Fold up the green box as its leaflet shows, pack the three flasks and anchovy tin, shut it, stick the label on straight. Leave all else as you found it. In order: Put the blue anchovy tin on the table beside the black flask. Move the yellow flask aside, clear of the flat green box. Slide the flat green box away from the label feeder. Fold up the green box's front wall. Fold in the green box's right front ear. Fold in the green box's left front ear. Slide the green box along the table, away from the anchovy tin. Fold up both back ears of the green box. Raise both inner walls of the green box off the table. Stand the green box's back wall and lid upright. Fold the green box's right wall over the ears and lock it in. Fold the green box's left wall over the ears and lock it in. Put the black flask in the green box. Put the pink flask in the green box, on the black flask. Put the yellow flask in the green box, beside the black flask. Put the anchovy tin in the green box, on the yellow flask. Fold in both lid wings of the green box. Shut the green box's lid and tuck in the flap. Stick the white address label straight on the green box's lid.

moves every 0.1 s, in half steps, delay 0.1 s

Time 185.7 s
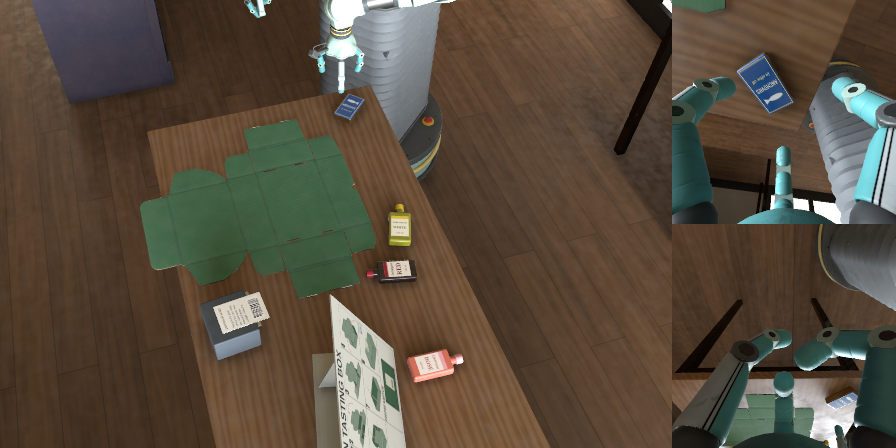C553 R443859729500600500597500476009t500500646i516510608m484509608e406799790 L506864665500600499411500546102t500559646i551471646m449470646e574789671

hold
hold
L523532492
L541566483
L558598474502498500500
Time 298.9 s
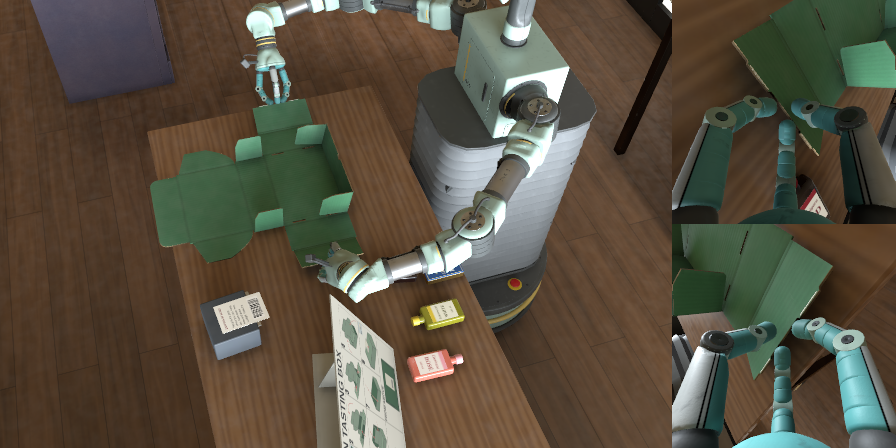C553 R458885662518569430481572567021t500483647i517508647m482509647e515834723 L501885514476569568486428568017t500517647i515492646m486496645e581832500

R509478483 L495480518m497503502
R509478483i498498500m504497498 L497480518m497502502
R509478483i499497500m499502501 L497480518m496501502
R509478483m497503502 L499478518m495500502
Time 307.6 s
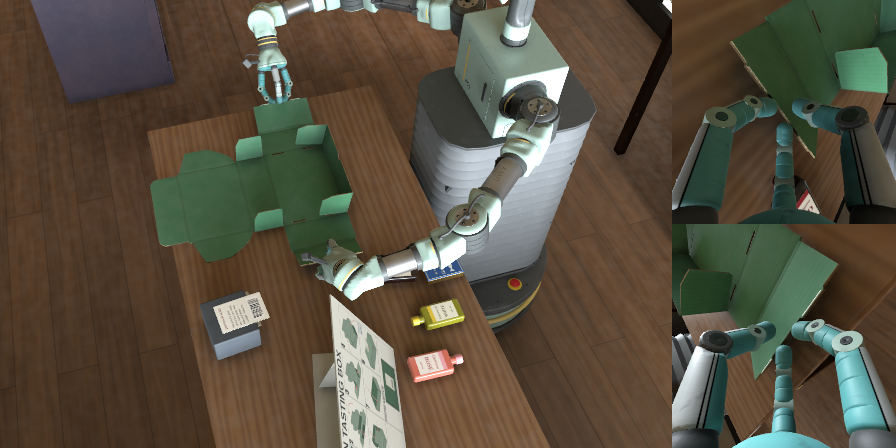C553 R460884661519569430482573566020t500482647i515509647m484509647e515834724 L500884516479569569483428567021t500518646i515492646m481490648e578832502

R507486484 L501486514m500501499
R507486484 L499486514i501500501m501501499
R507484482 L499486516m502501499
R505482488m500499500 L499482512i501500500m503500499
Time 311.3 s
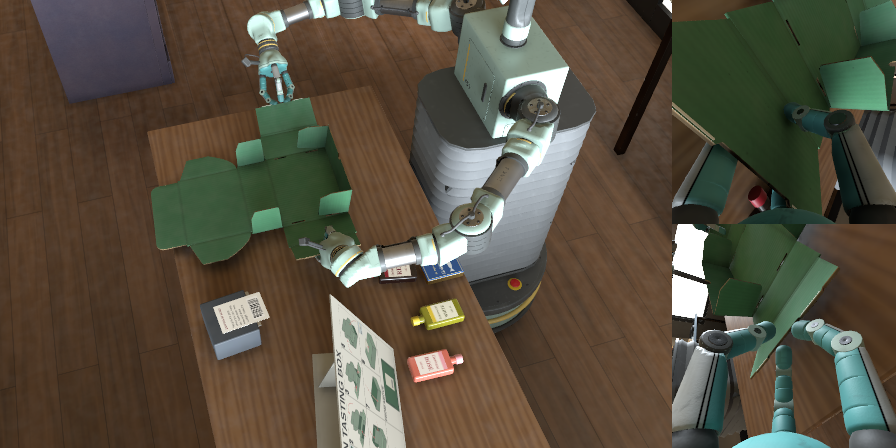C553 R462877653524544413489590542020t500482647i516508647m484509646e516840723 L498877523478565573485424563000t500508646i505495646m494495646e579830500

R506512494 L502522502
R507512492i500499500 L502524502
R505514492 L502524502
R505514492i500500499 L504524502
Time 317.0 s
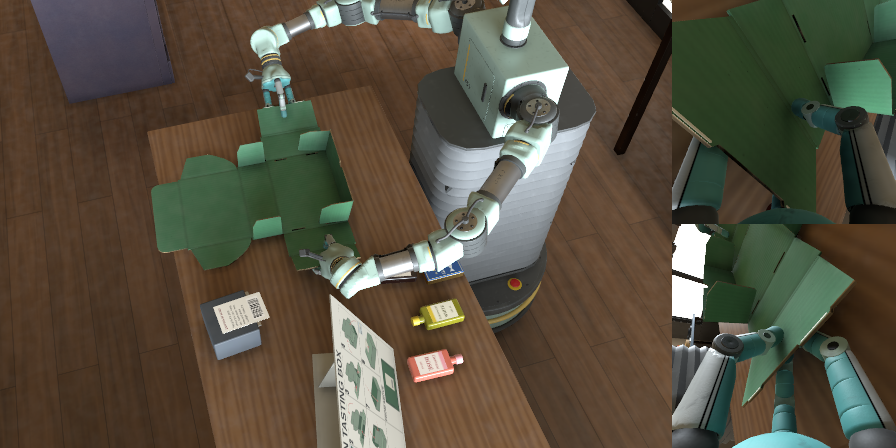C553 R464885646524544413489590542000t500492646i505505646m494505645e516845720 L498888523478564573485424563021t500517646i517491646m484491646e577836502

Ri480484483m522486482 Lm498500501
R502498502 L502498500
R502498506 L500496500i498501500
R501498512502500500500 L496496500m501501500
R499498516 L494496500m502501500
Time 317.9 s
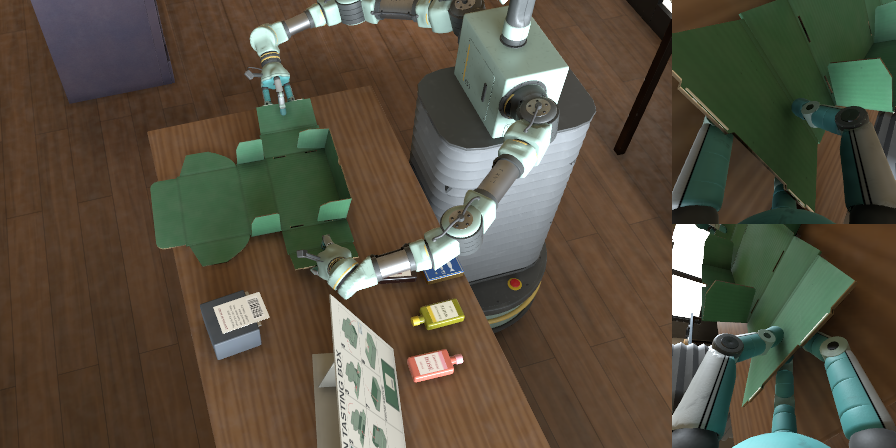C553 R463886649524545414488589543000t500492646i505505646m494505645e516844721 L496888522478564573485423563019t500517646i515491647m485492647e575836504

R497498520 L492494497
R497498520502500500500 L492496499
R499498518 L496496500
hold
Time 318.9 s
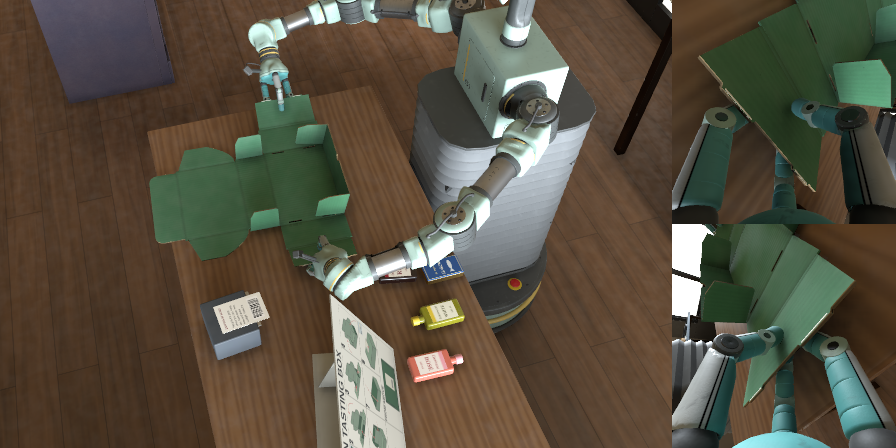C553 R462886653523546415488589545000t500492646i505505646m494505645e516843721 L494887522478564573485424563019t500517646i515491647m485491647e571836506

Lt500495500m506503499
Lt500494499i495504499m506503499
Rm522486482 Lt500494499i495504499m505503499
Lt500495500i495503500m500501500
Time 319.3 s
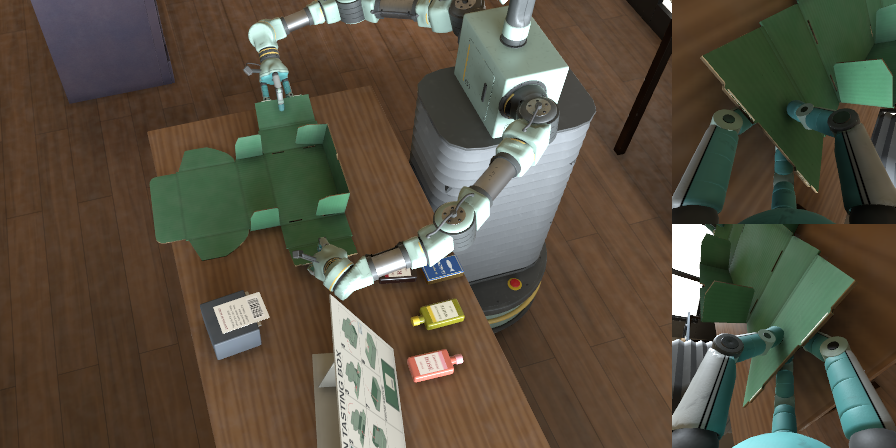C553 R462886653523546415488589545000t500492645i505505646m494505645e516843721 L494887522478564573485424563007t500512647i510494647m491494647e571836506

Lt500501500i495503500
Li494504499
Lt500491495i489508492m511507493
Lt500482491i481512485m521512486
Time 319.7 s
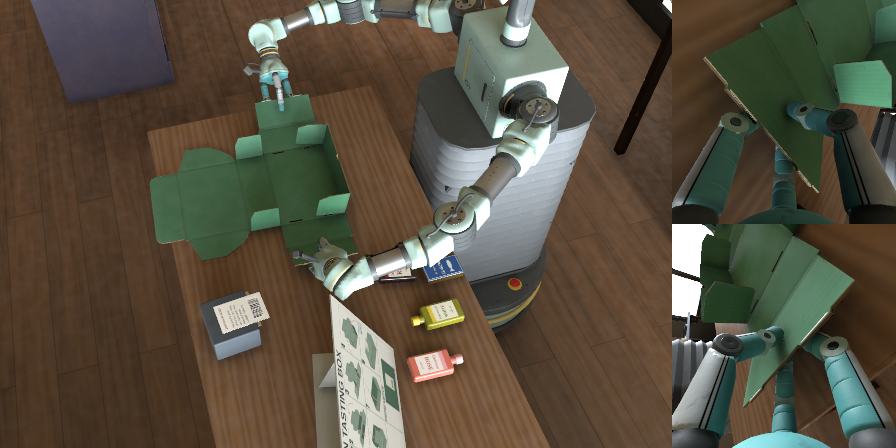C553 R462886653524546415488589545000t500492645i505505646m494505645e516843721 L494887522478564573485424563005t500512647i506495648m490494647e571836506

Ri482485485 Lt500476486i476515478m527515479
Lt500478487i477515480m525515481
hold
Lt500480488
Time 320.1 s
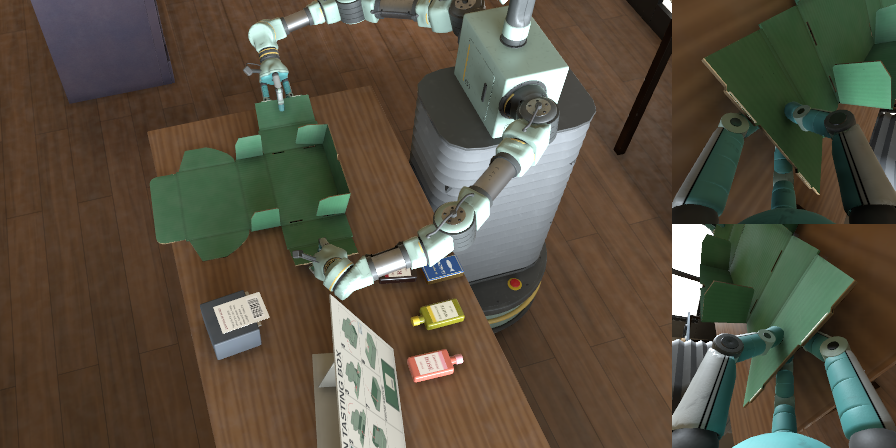C553 R462886653524546415488589545000t500492645i505505646m494505645e516843721 L494887522478564573485423562000t500509646i504495646m494495645e571836506

Rm523486481
Lt500479487
hold
Rm522486482
hold
L506496500
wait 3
R502492496514500505500 L508490505498500498500
R502486494525500508500 L509486511496500496500
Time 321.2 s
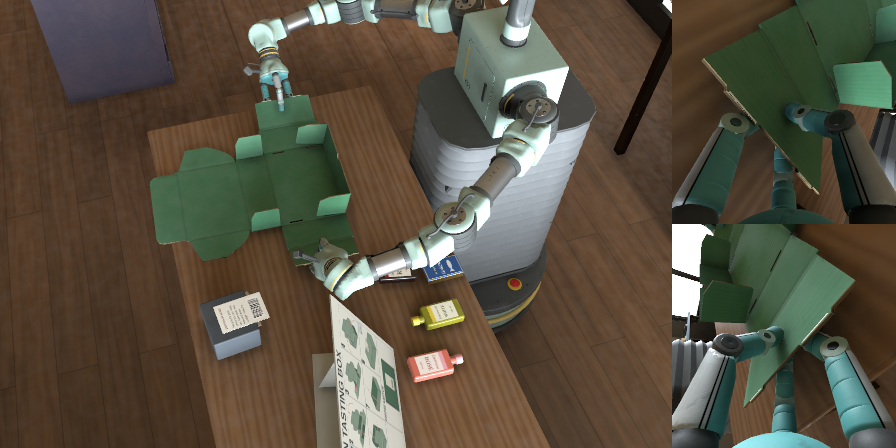C553 R462886653524546415488589545000t500492645i505505646m494505645e516843721 L494887522478564573485423562000t500509646i505495646m494495646e572836506

R501480488537500511500 L513480515494500496500
R501478486539500511500 L515480517492500495500
R501476482541500511500i482485486m523486481 L513476519488500493500
R501472480539498511500 L510474523482500493500
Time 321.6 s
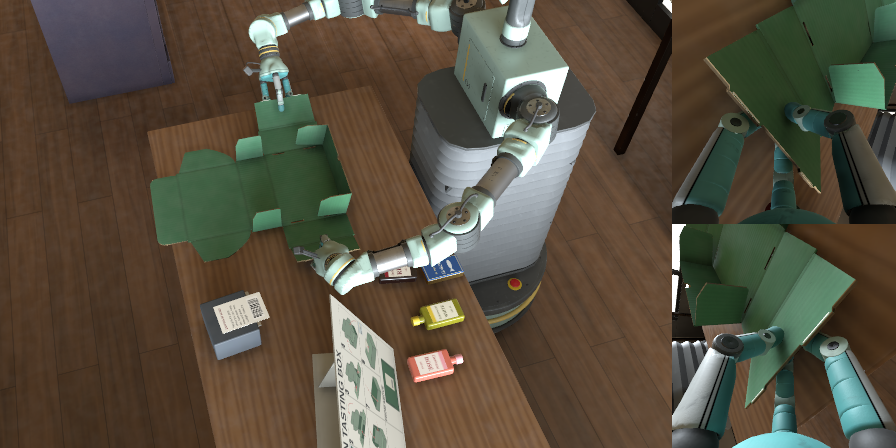C553 R462885652521560423484580558000t500492645i505505646m494505645e515838722 L496885523479567572483425564000t500509646i505495646m494495645e574834504

R504468476537498511500t500519488i477485480m522486482 L506468527475498492500
R506464472537496513500 L506466531471498492500
R508462469537496513500 L503464534467496489500
R509462467537496511500 L505464536465496489500
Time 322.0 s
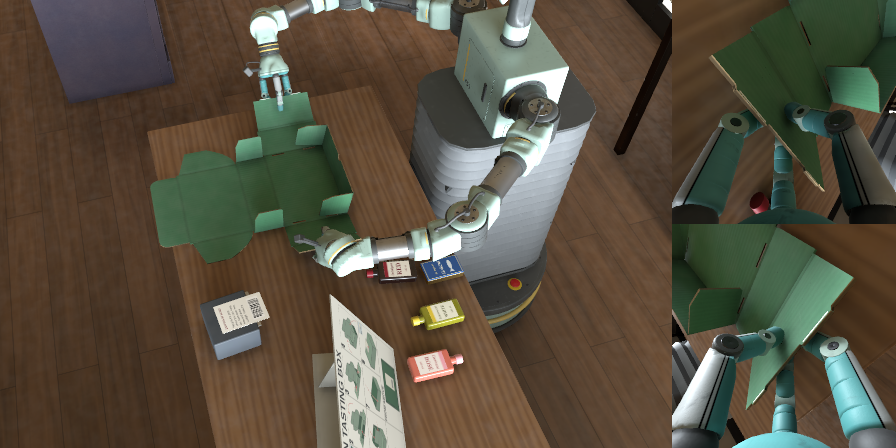C553 R462880649517578439478563575000t500492645i505505646m494505645e513827720 L497881526482577562479436574000t500509646i504496646m494496645e577826501

R509464465535496511500 L503464538465496489500
R509466465535498511500 L501466538465498489500
R511468461535498511500 L499468542465498489500e466438526
R513468459537498511500 L495470544463500487500e459442535
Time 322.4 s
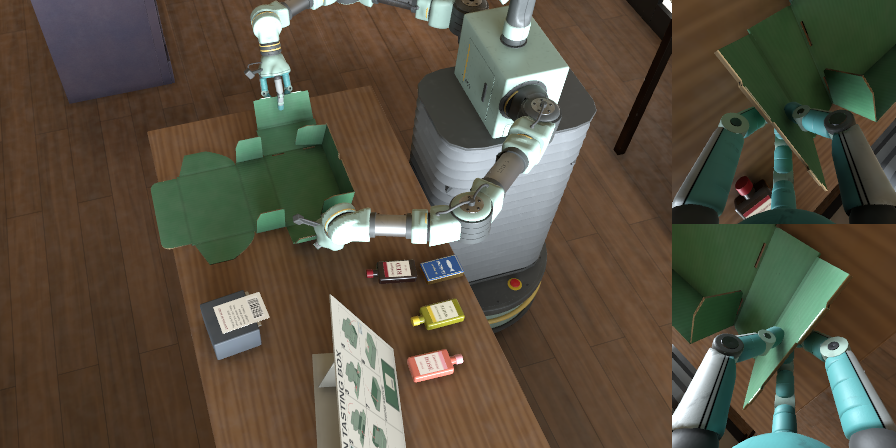C553 R462876645514588454474548584000t500492645i505505646m494505645e511821715 L497877530485587548474450583000t500509646i504496646m494495645e577820502

R517470455537498511500 L492470548463500487500e453442543
R518472453537498511500 L490472549463500487500
R520474453535500511500 L488474551463500487500
R520476453535500511500 L488476551463500487500
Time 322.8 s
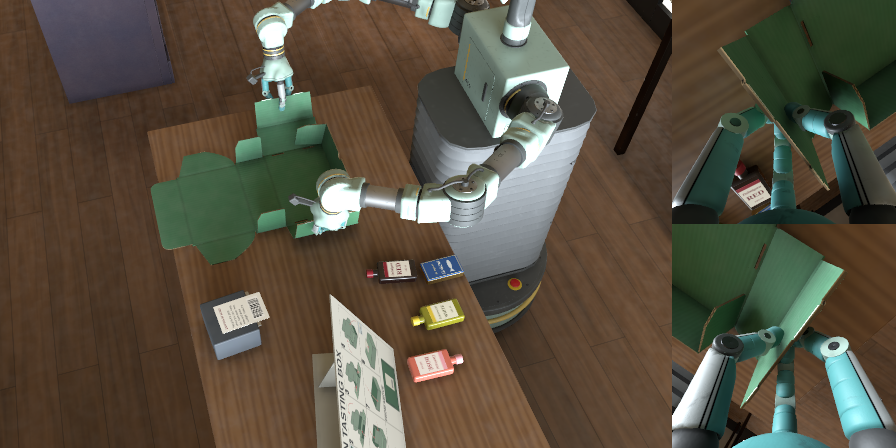C553 R464871639507597475471526592000t500492645i505506646m495506645e508810704 L496871536491596527471472591000t500509646i504495646m494495645e570808508

R520478453533500509500 L488478551465502487500
R520484451531500508500 L488482551467502489500
R518488451528500506500 L488488551471502490500
R520492451525498508500 L488492551473500490500
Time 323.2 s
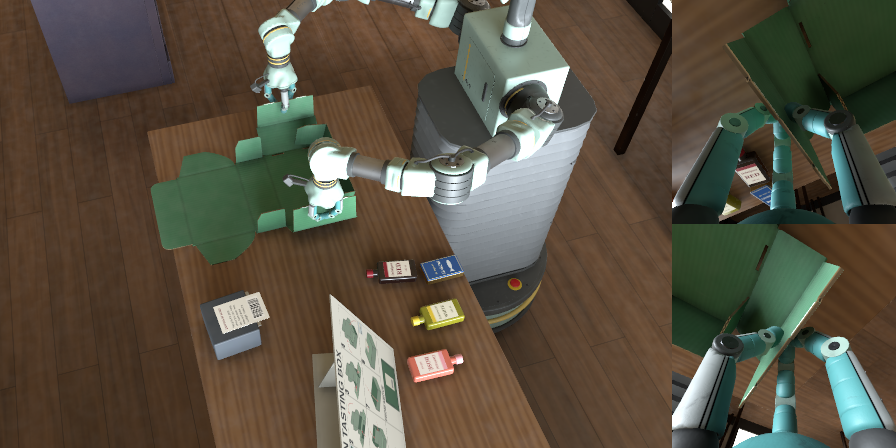C553 R465867634502600491471509595000t500492645i505506646m495506645e507804695 L494868541496599509470490595000t500509646i504495646m495495645e564802515

R518494453524498506500 L488496551475500490500
R518496453524498506500 L488498549475500490500
R518496453524500506500 L488498549477500490500
R517496455524500506500 L490500547477500492500
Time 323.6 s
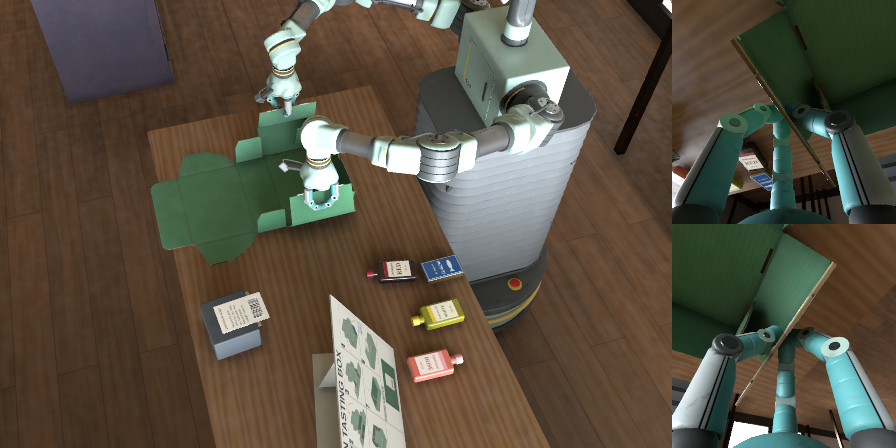C553 R467866628498600506471494595001t500491646i505506646m495506645e507800683 L492866547501600494470506595000t500510647i505494646m495494645e557797526

R514498467 L493502536
L496506524
R507506490 L501508512498502498500
hold
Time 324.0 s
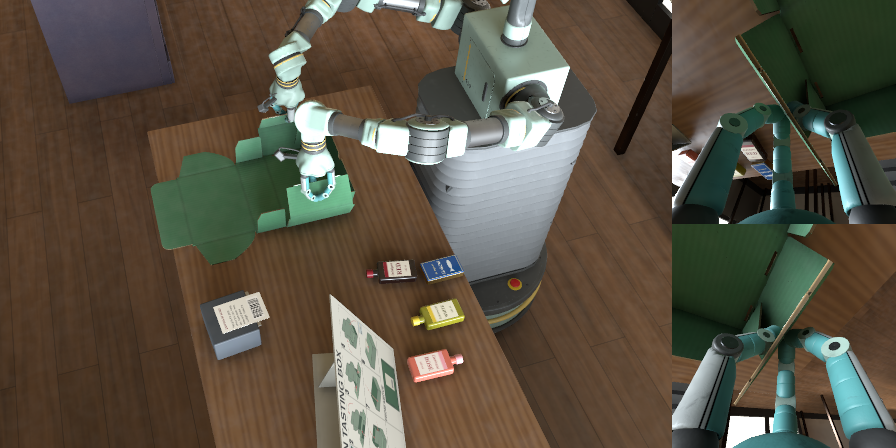C553 R469864623494598517471482594001t500490646i505506646m495506645e509797673 L491864552504598483470518594001t500510647i505494646m495494645e552795534

hold
R504506496498498498500
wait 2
R504516504502500500500 L504518498500500498500
R501526510504500500500 L507528490496500496500
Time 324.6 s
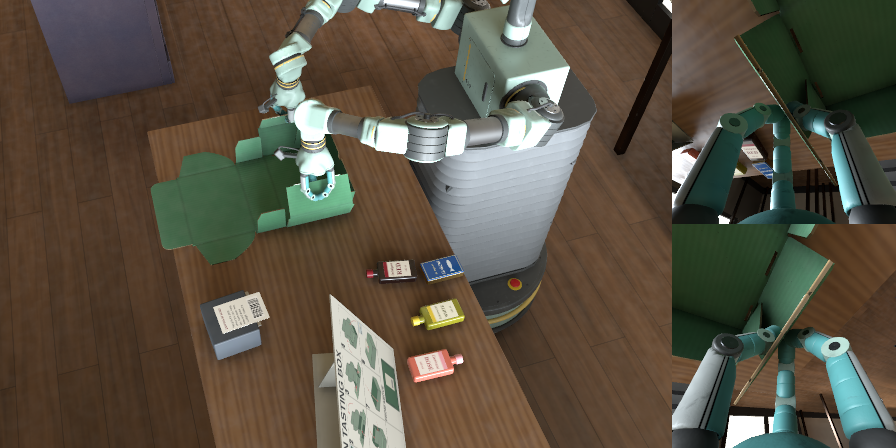C553 R469864623494598517471482594001t500490646i505506646m495506645e509797673 L491864553504598482470519594001t500510647i505494646m495494645e552794535

R499536516508500501500 L509538485494500496500
R499540518508498501500 L509542483492500495500
R499540516508498501500 L509544485494502496500
R499540514506498500500 L509544487494502496500
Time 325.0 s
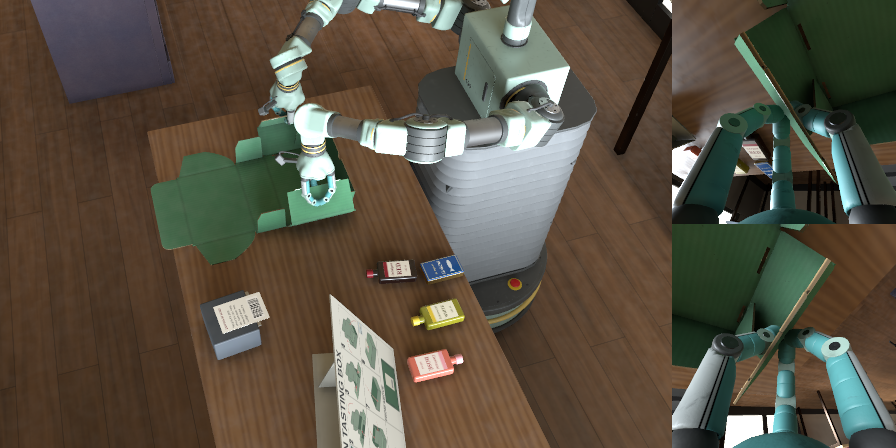C553 R468867625493597522472477593002t500490646i505507646m495507645e508798672 L491868550506597478470523593001t500510647i505494646m495494645e551796535

R499540512506500500500 L507542490496502496500
R501540510 L506542494496500498500
R501538508504500498500 L506540496498500498500
R502538506504498498500 L506540498498500498500
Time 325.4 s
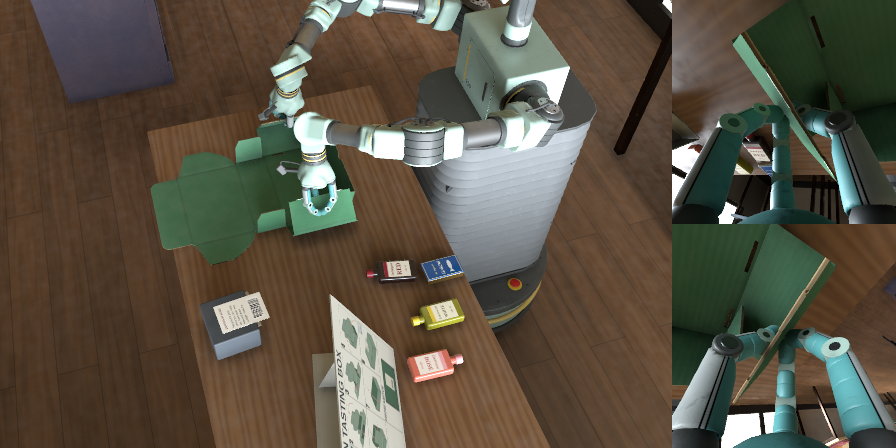C553 R467873628491596527472472592002t500490647i505507646m495507645e508801672 L493873546508596473471528591002t500510647i505493646m495493646e550798535

R502538506504498498500 L504538498498502498500
R502536504502498500500 L504536500498502498500
R504526502 L504526502
R504516500
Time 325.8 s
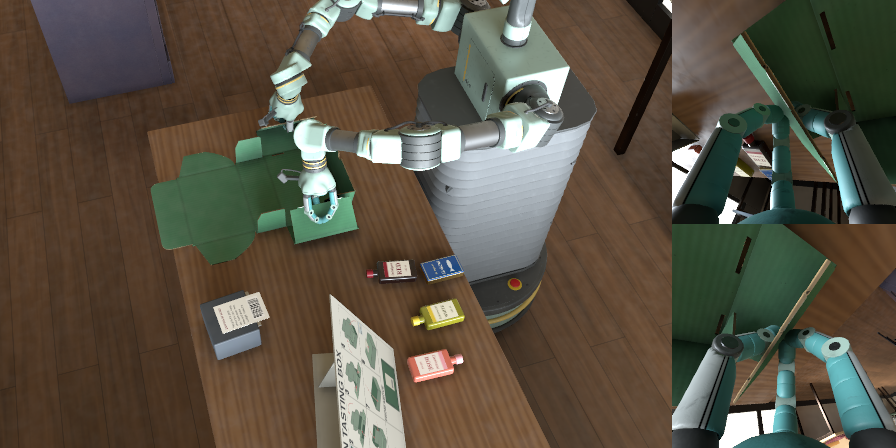C553 R467878630490595530472468591002t500490646i505507646m495507645e507803671 L493879544509595470471532590002t500510647i505493646m495493646e549801535

hold
L501504508
hold
hold
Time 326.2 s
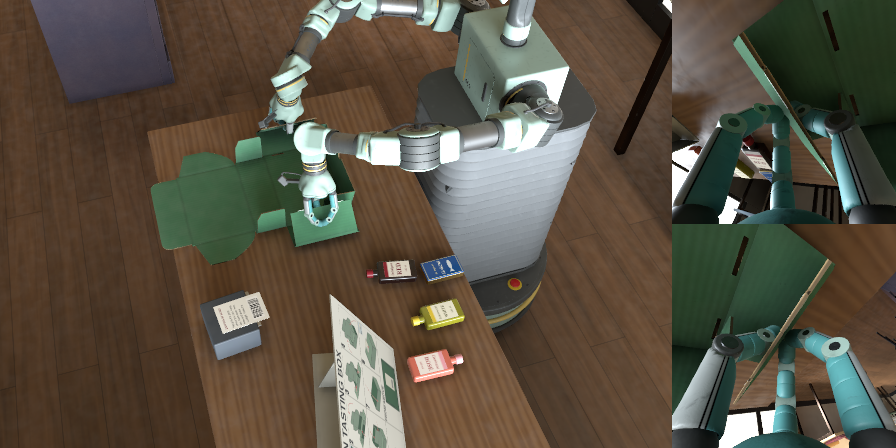C553 R466880631490595530472468591002t500490646i505507646m495507645e507804672 L493880544509595469471532590002t500510647i505494646m495493646e549802535

R504494504486500495500 L504494502514500503500
R501484512477500490500 L506486494525500508500
R499476520465500487500 L509478487535500511500
R498472524461498487500 L509474483539502513500
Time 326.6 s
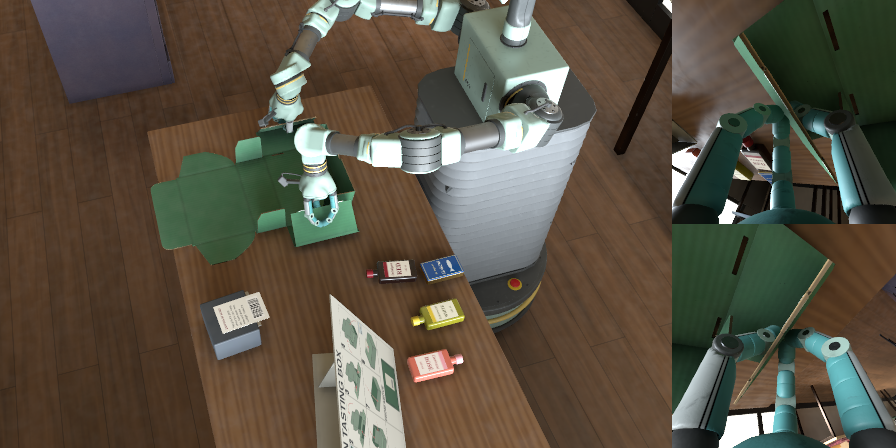C553 R466879631491596527472472592001t500490646i505507646m495507645e507804674 L493880543508596473471529591001t500510647i505494646m495494646e551802533

R496470528459498487500 L512472479541502513500
R496470532461500487500 L512472475541502511500
R493468538461500487500 L512468469541500511500
R491466541463500487500 L515468465537500511500
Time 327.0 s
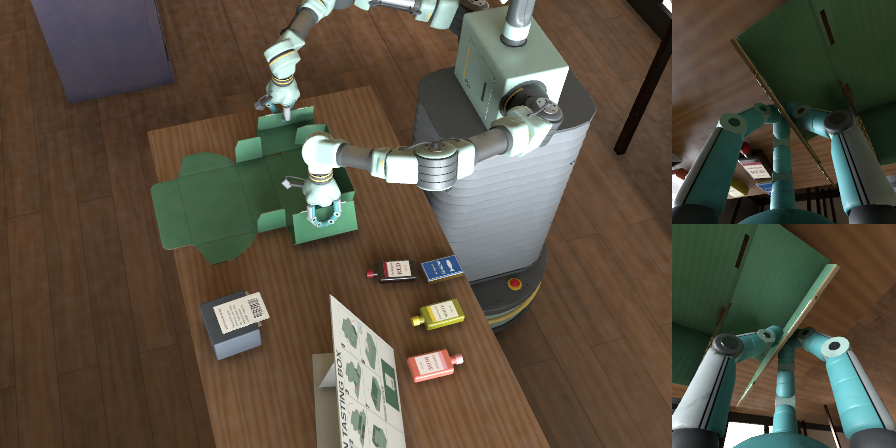C553 R465875635497600507470492595000t500491646i505506645m495506645e507804688 L495876540502600492470508595000t500509647i505494646m495494645e559802521

R493474534471500490500 L512474473529500508500
R496482522 L509484483
L505492492508500503500
L502496496
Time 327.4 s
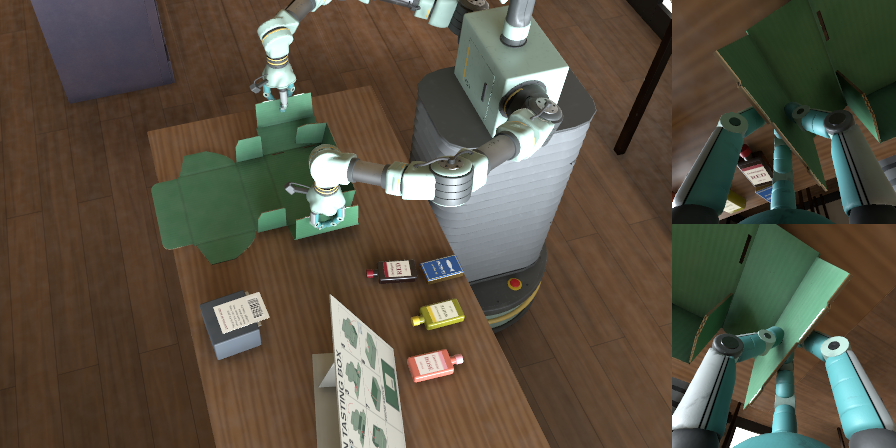C553 R464871640503599490471510595000t500492645i505505645m495505645e508806700 L496872536497600510470490595000t500508646i505495646m495495645e566804513

hold
hold
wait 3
L502498502
hold
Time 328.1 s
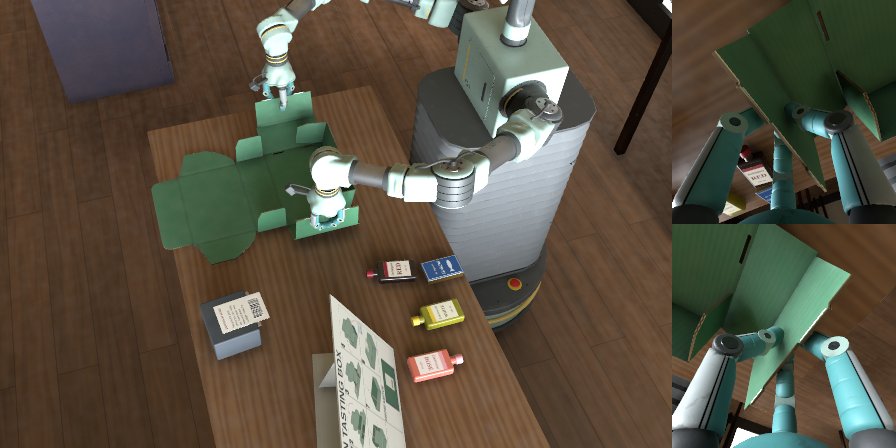C553 R464871640503599490471511595000t500492645i505505645m495505645e508806700 L496872536497599510470489595000t500508646i505495646m495495645e566804512

hold
Rt500510495i488492492m512492492 Lt500489494i488508491m512508491
Rt500499500i499500500m501500500 L502496500t500501500i499500500m501500500
Rt500498500i501501500m499501500 Lt500502500i501499500m499499500
Rt500498500i502501500m498501500 Lt500502500i502499500m498499500
Rt500497499i503501499m497501499 Lt500503499i503499499m497499499
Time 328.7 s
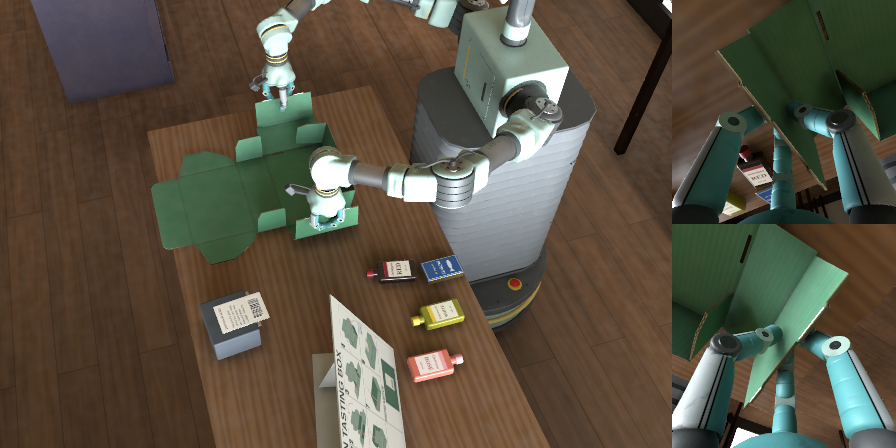C553 R464871640503599490471511595004t500489646i507507646m493507646e508806700 L496872536497599510470489595004t500512647i507494647m493494646e566804512

Rt500492500i508504500m493503500 Lt500507500i507496500m493497500
Rt500489500i511505500m490504501 Lt500512500i511495500m489495501
Ri510504501m491504501 Lt500509500
Rm493503501
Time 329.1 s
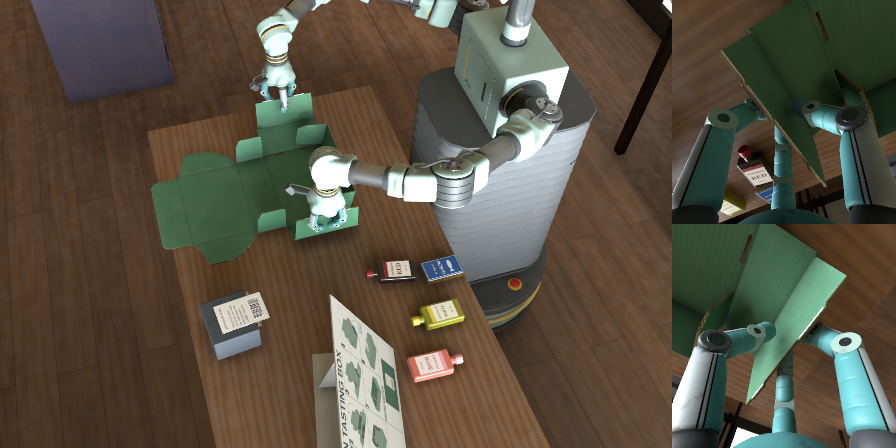C553 R464870640503599490471511595020t500480646i514510646m486509646e508806700 L496872536497599510470490595020t500520647i514491646m486491646e566804513

Rt500499501 Lt500501500i504499500m497499500
R502496500 L502496500
R502494500i501500500 L502492500m499500500
R502482502 L504478500
R502464504 L504458498
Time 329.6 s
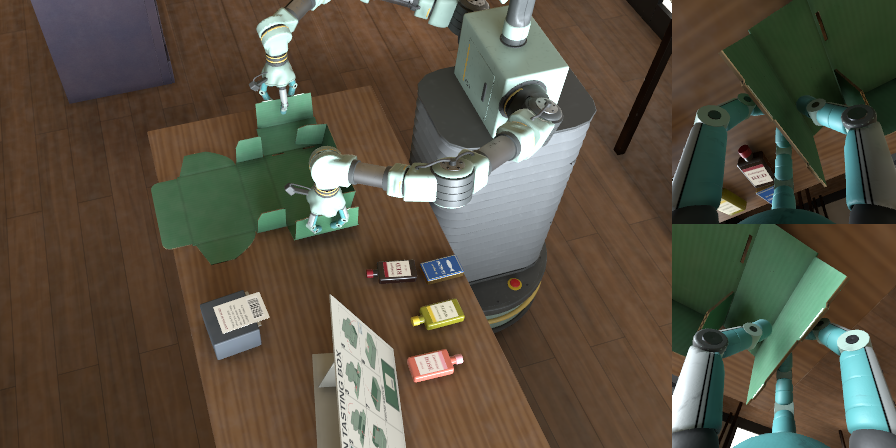C553 R464870640503599490471511595028t500478647i519511646m481512646e508806700 L496872536497599510470490595029t500523646i519489646m481489646e566804513

R502444506 L504436496
R502428506 L504422494
R502434506 L504428496
R502454504 L504452498
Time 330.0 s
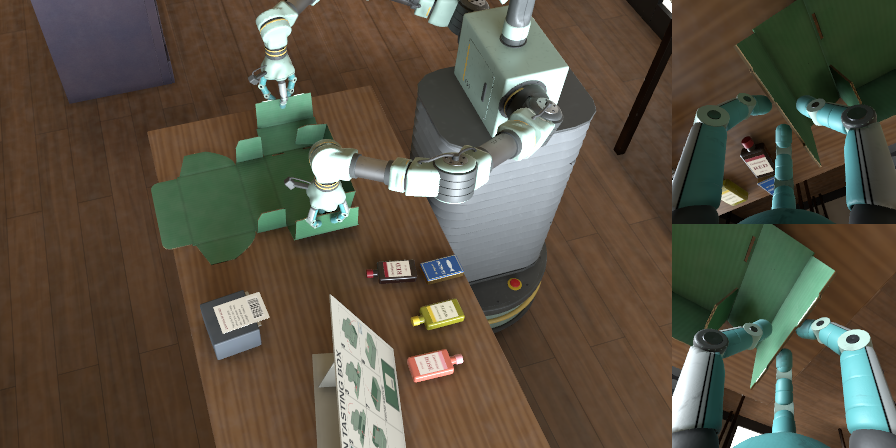C553 R463864641503599490471511595028t500478647i519511646m481512646e509802700 L496864535497599510470489595029t500523646i520489646m481489647e567800513

hold
hold
L502496500
hold
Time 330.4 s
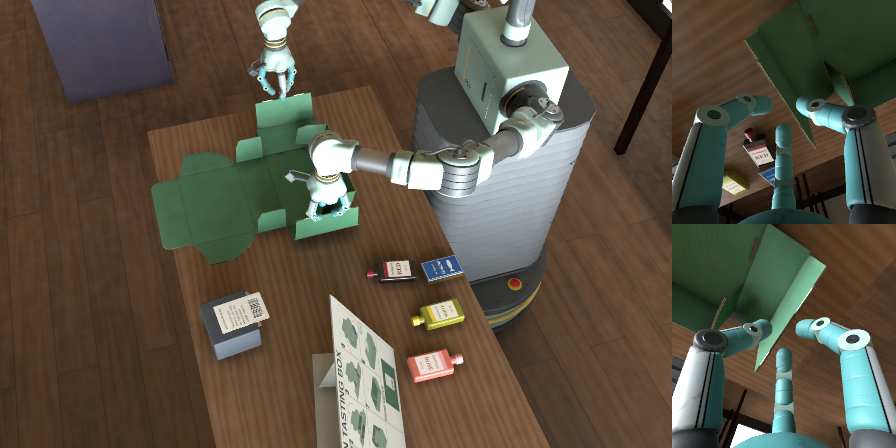C553 R463858641503599490471511595028t500478647i519511646m481512646e509799699 L496858535497599510470489595029t500523646i520489646m481489647e567797514

R506498494500500502500t500498500i502501500m498500500 L500496502498500502500
R519502459503500508500 L481500513493500512500t500497499i496502499m505503498
R534508416505500514500 L458506523488500523500t500499500i499500500m500501500
R547514381507500519500 L439510532484498533500t500496499i496502499m505503498
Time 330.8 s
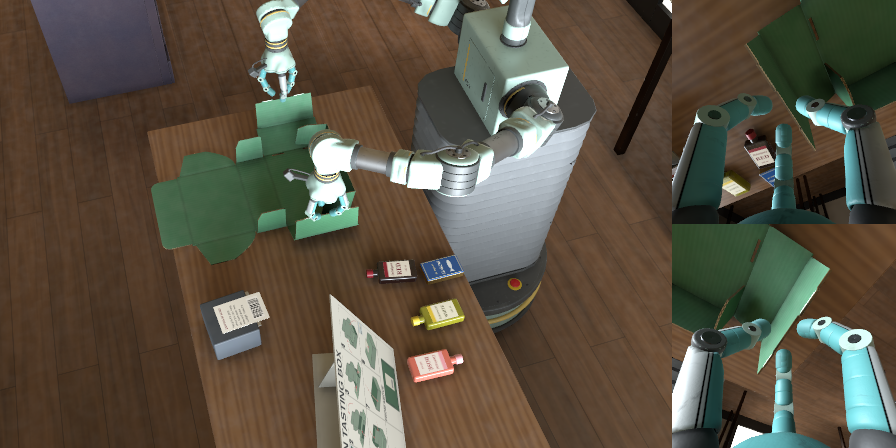C553 R464859638501600491471509595031t500476647i521512646m479512646e509799699 L495858536494600508470490595026t500522646i518490646m483490646e567797514

R554518364508500521500 L431512535483498537500t500500501i501499501m498499501
R554522362506502521500 L427512537483498539500
R552530364505502518500 L427514537481498539500t500502501i502499501
R548542371 L423516534481498539500
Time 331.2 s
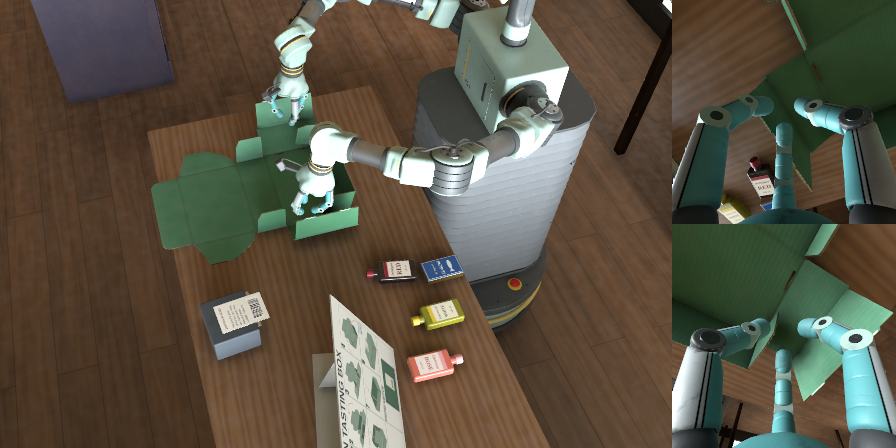C553 R472862618491599495470502595032t500476647i521512646m479512646e508798687 L483861540476597499471494595026t500521647i518489646m482490646e564798516

R543556383502500506500 L421520534481498539500
R533574406 L422528528481498539500
R525592432 L424536524483500537500
R515602455 L433542517486500531500
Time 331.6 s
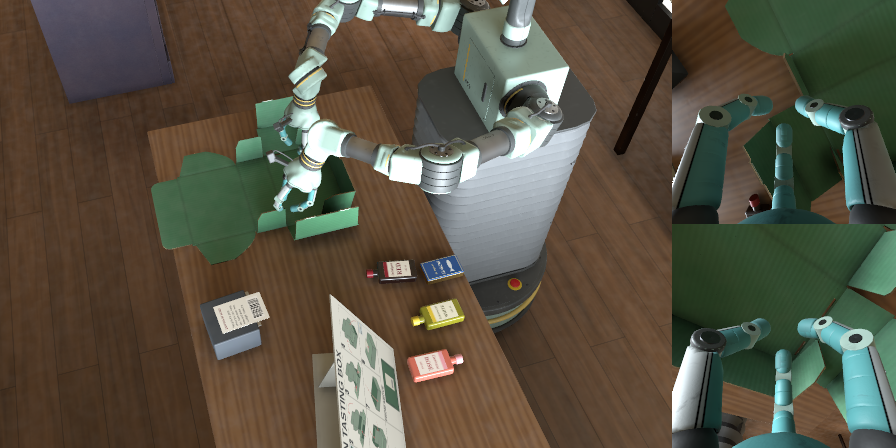C553 R478873599487599497471500596032t500476647i521512646m479512646e507805668 L468865545455588488470498595027t500522647i519489647m482490647e558803521

R512604473 L443546514488500525500
R507592484 L461546509491500517500
R507576490 L476548504493500512500
R504558496 L490546501
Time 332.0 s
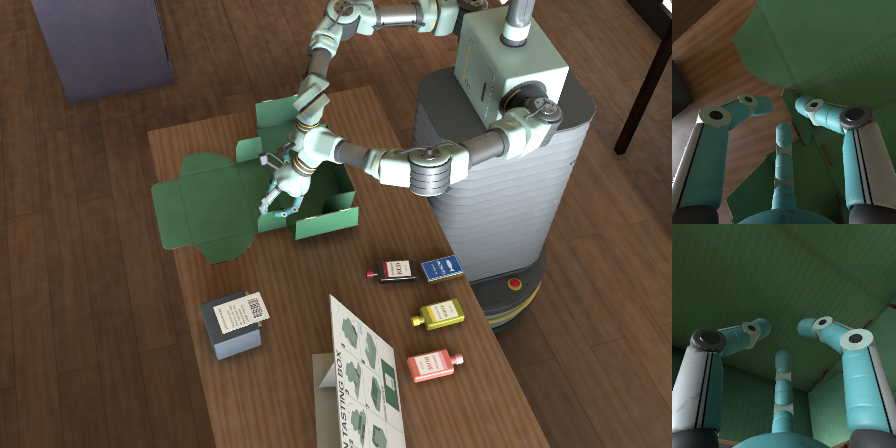C553 R479887595487599496471500596032t500476647i521512646m479512646e507813664 L461872546446582483471500596027t500522647i519489647m482490647e555808524

R504544500 L498546502
R502526502 L502532502500500502500
hold
R500522502m499500503
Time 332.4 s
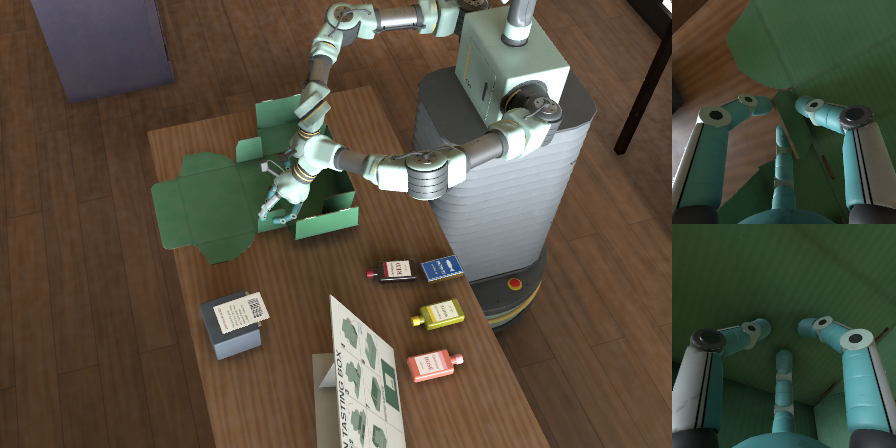C553 R480892594487599496471500596031t500476647i521512646m480512644e507817663 L460878547444581482470500596027t500522647i519489647m482490647e553813525

Rm498500503
Rt500502499i497498499m499500501
Rt500506498i493496497m503498500
Rt500509497i489494495m507495498
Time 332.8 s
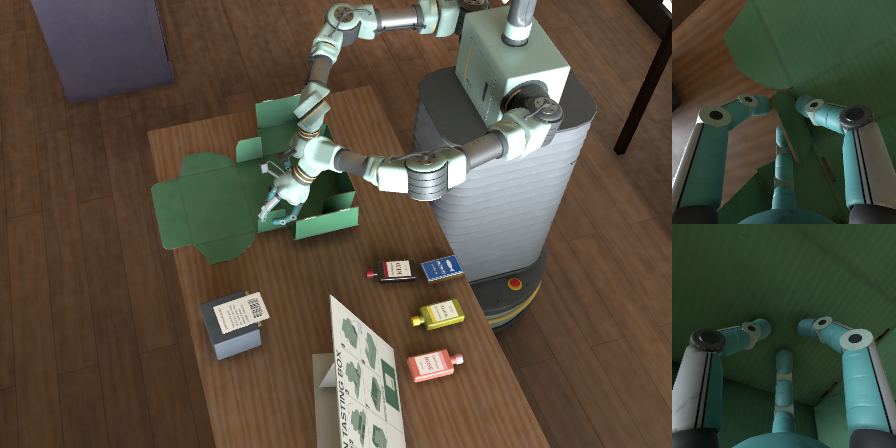C553 R480892594487599496471500596030t500477646i520512646m480512644e507817663 L460879546444581483470500596027t500522647i519489647m482490647e553814525

Rt500510496i489493494m509494497
R500518506i492495496 L498498500
Rt500504500i498499500m502498500 L498498502
Rt500498502i503502502m497501502
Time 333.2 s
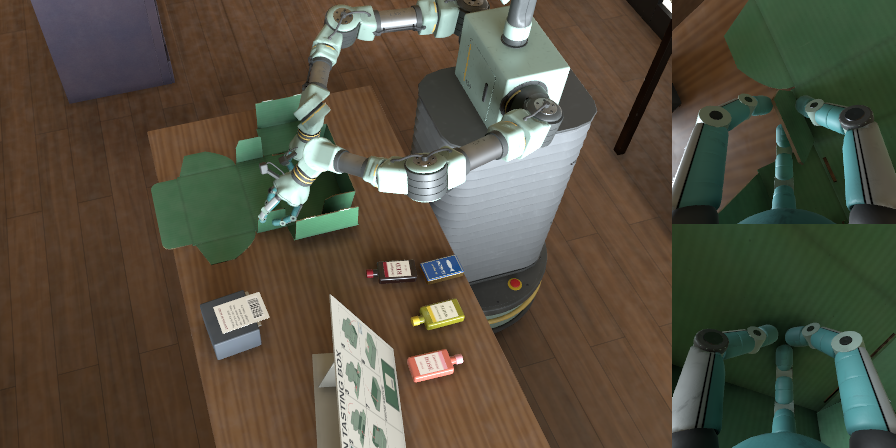C553 R480893593487599495470501595009t500485642i509505641m489507641e507818662 L460879546444581483470500596027t500522647i519489647m482490647e553814525

Rt500496503i506504504m495503503
Rt500495503i507504503m494503503
Rt500495503i506503503m493504504
Rt500495503i504502502
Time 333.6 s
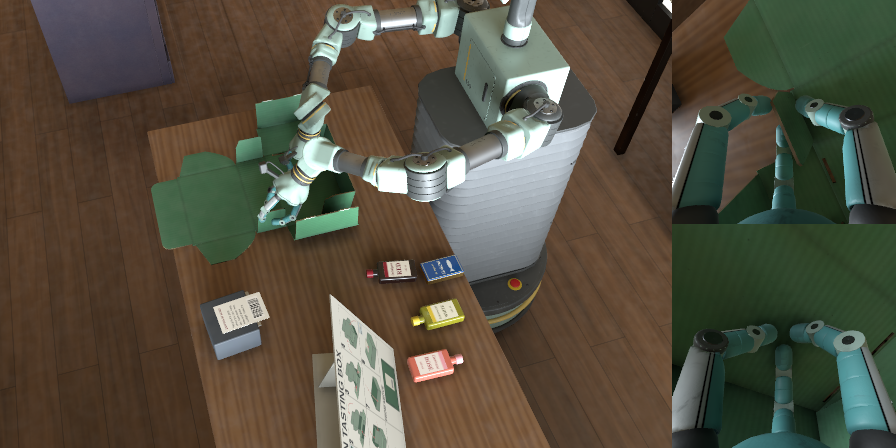C553 R480893593487599495470501595015t500484643i514508644m488507642e506818663 L459879546444581483471500596027t500522647i519489647m482490647e553814525

Rt500494503i503502501m493505504 Lt500494500i496502500m504502500
Ri503502501m492505504
Lt500494500i496503500m505502500
Lt500494500i496503500m505503500
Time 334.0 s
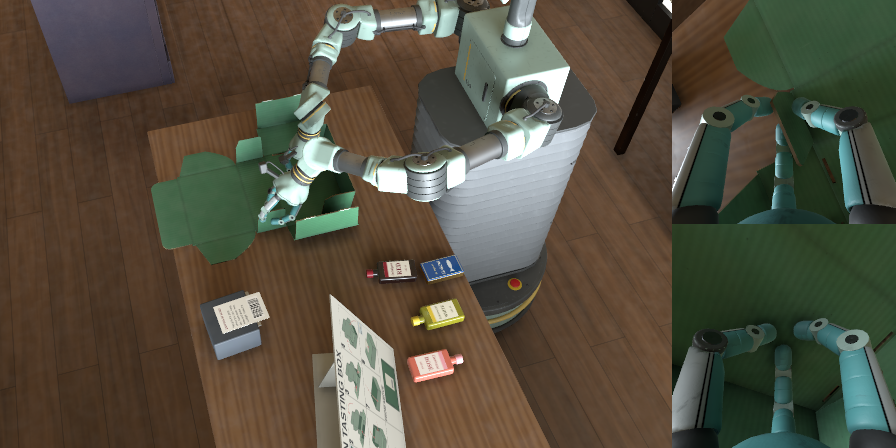C553 R480893594487599495470501595019t500483643i518510645m487506642e507818663 L459879546444581483471500596020t500517647i516491647m484491647e553814525

Lt500494500i496503500m505503500
Lt500494500i495503500m505503500
Lt500494500i495503500m505503500
Lt500498500i495503500m505503500
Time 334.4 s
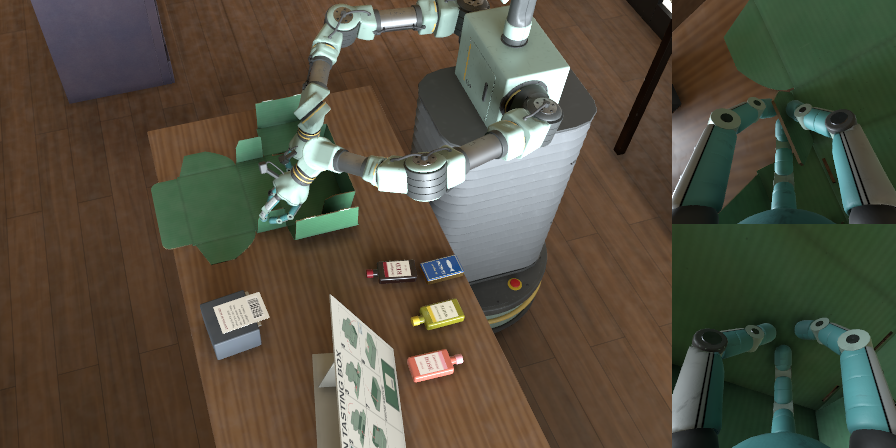C553 R479892594487599495470501595019t500482643i518510646m487506642e507818663 L459879546444581483470500596008t500510648i511493647m490494647e553814525

Lt500499499i494503499m500501499
Li494504499
Rt500494503 Lt500496498i498502498m503502498
Lt500490496i493505495m511506495
Lt500484492i487509490m517510490
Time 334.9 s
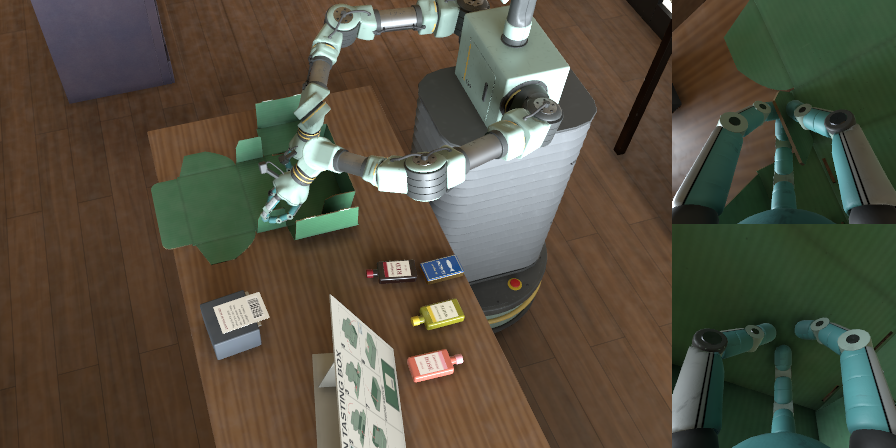C553 R479892594487599495470501596020t500482643i518510646m487506642e507818663 L459879546444581483470500596005t500511647i507495647m491494646e553814525

Ri502501501 Lt500482490i482512487m519513487
Lm516512488
hold
Li484512488
Lm515512489
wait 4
L502496502i485513488m515513489
hold
hold
hold
L512488507500500496500
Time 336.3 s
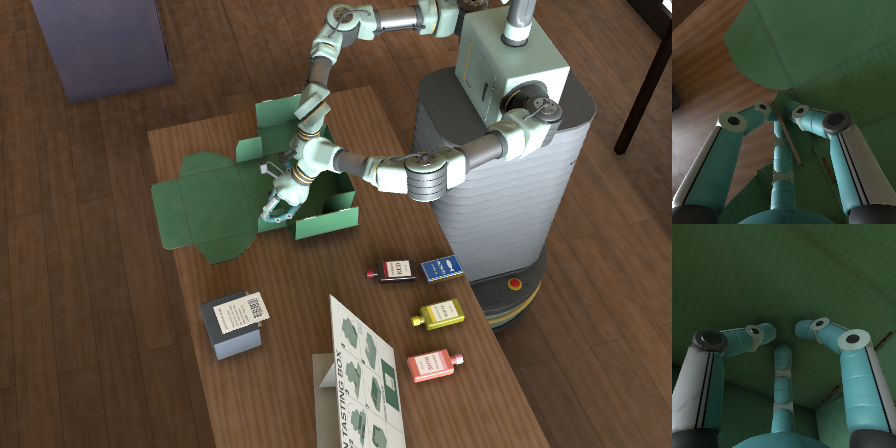C553 R479892594487599495470501595020t500482643i518511646m487506642e507818663 L459879546444581483470500596000t500509647i506495646m495495646e553814525

L523482512503500492500
L535478515503500488500
L541478517505500486500i485514488m514514489
L545482517505500486500
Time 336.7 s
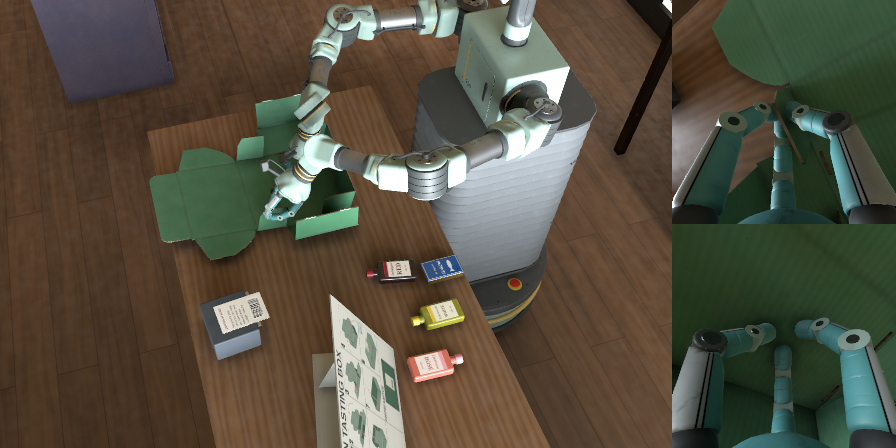C553 R479892594487599495470501595020t500482643i518511646m487506642e507818663 L462877547446582483471500596000t500509647i506495646m495495646e554812524

L547488518505500484500
L549492518503500484500
Rt500496503i500501500 L549498518503500484500i483511487m513514489
Ri499500499m496505503 L549504520505500484500m517511487
